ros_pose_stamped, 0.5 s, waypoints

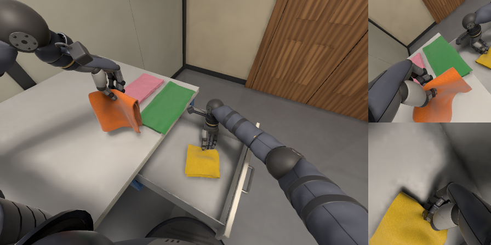R 511 -2 642, -74 1 -67, 67 -1 -74, 0, tips 19 42 122, 21 59 125, 4 55 122, -12 56 122, -27 58 109. L 419 288 994, -5 1 -100, -96 28 5, 4, tips 18 -41 123, 22 -61 126, 4 -60 126, -13 -53 122, -28 -53 109. Base. Head 12 50. Camera 125 16 1278, 63 13 -76, 21 -98 0
right_pose: {position: {x: 0.5105, y: -0.0017, z: 0.6421}, orientation: {x: -0.653, y: -0.641, z: 0.285, w: 0.286}}
right_gripper: {position: 0.0000}
right_thumb: {thumb_x: 0.0185, thumb_y: 0.0420, thumb_z: 0.1219}
right_index: {index_x: 0.0214, index_y: 0.0588, index_z: 0.1245}
right_middle: {middle_x: 0.0040, middle_y: 0.0550, middle_z: 0.1223}
right_ring: {ring_x: -0.0125, ring_y: 0.0559, ring_z: 0.1217}
right_little: {little_x: -0.0275, little_y: 0.0578, little_z: 0.1091}
left_pose: {position: {x: 0.4195, y: 0.2882, z: 0.9944}, orientation: {x: 0.601, y: -0.799, z: -0.021, w: 0.017}}
left_gripper: {position: 0.0038}
left_thumb: {thumb_x: 0.0180, thumb_y: -0.0415, thumb_z: 0.1229}
left_index: {index_x: 0.0224, index_y: -0.0609, index_z: 0.1265}
left_middle: {middle_x: 0.0039, middle_y: -0.0596, middle_z: 0.1262}
left_ring: {ring_x: -0.0125, ring_y: -0.0532, ring_z: 0.1221}
left_little: {little_x: -0.0279, little_y: -0.0534, little_z: 0.1094}
base: {forward: 0.0000, left: 0.0000, turn_left: 0.000}
head: {pan: 0.210, tilt: 0.871}

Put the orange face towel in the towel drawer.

right_pose: {position: {x: 0.5080, y: -0.0020, z: 0.6422}, orientation: {x: -0.651, y: -0.640, z: 0.286, w: 0.291}}
right_thumb: {thumb_x: 0.0193, thumb_y: 0.0672, thumb_z: 0.1102}
right_index: {index_x: 0.0202, index_y: 0.0410, index_z: 0.1188}
right_middle: {middle_x: 0.0044, middle_y: 0.0513, middle_z: 0.1214}
right_ring: {ring_x: -0.0125, ring_y: 0.0531, ring_z: 0.1217}
right_little: {little_x: -0.0274, little_y: 0.0546, little_z: 0.1091}
left_pose: {position: {x: 0.4199, y: 0.2883, z: 0.9945}, orientation: {x: 0.601, y: -0.799, z: -0.021, w: 0.016}}
left_gripper: {position: 0.0000}
left_thumb: {thumb_x: 0.0189, thumb_y: -0.0681, thumb_z: 0.1098}
left_index: {index_x: 0.0200, index_y: -0.0407, index_z: 0.1180}
left_middle: {middle_x: 0.0045, middle_y: -0.0485, middle_z: 0.1209}
left_ring: {ring_x: -0.0130, ring_y: -0.0522, ring_z: 0.1219}
left_little: {little_x: -0.0278, little_y: -0.0538, little_z: 0.1094}
base: {forward: 0.0002, left: 0.0000, turn_left: 0.000}
